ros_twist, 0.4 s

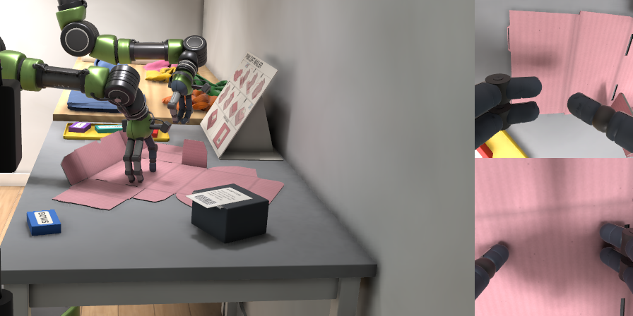R 535 -46 800, 15 -3 -99, 0 -100 3, 80, tips 0 -49 145, 12 47 147, -12 48 147. L 503 242 862, 2 -25 -97, 0 -97 25, 20, tips 0 19 129, 12 -18 131, -12 -19 131. Base. Camera 1167 -1415 1284, -26 92 -28, 95 29 7

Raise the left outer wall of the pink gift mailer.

right_twist: {linear: {x: 0.000, y: 0.001, z: 0.000}, angular: {x: 0.00, y: 0.00, z: 0.00}}
right_gripper: {position: 0.083}
right_thumb: {thumb_x: 0.000, thumb_y: 0.000, thumb_z: 0.000}
right_index: {index_x: 0.000, index_y: 0.000, index_z: 0.000}
right_middle: {middle_x: 0.000, middle_y: 0.000, middle_z: 0.000}
left_twist: {linear: {x: -0.015, y: 0.042, z: -0.130}, angular: {x: 0.03, y: 0.00, z: -0.01}}
left_gripper: {position: 0.021}
left_thumb: {thumb_x: 0.000, thumb_y: 0.000, thumb_z: 0.000}
left_index: {index_x: 0.000, index_y: 0.000, index_z: 0.000}
left_middle: {middle_x: 0.000, middle_y: 0.000, middle_z: 0.000}
cmd_vel: {linear: {x: 0.000, y: 0.000}, angular: {z: 0.000}}
